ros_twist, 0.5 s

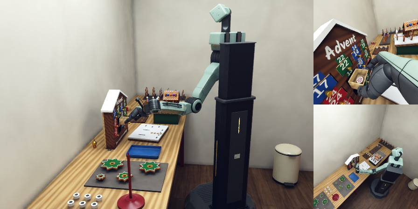R 66 714 1012, 29 73 -62, 92 -38 -1, 33, tips 20 20 148, 20 92 150, 8 54 75, -13 52 67. Base. Camera -1640 1094 1611, 91 -31 -28, -33 -94 -2

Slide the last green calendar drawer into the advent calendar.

twist: {linear: {x: 0.015, y: 0.016, z: -0.002}, angular: {x: -0.10, y: 0.04, z: -0.02}}
gripper: {position: 0.018}
thumb: {thumb_x: 0.000, thumb_y: 0.000, thumb_z: 0.000}
index: {index_x: 0.000, index_y: 0.000, index_z: 0.000}
middle: {middle_x: 0.000, middle_y: 0.000, middle_z: 0.000}
ring: {ring_x: 0.000, ring_y: 0.000, ring_z: 0.000}
cmd_vel: {linear: {x: 0.000, y: 0.000}, angular: {z: 0.000}}
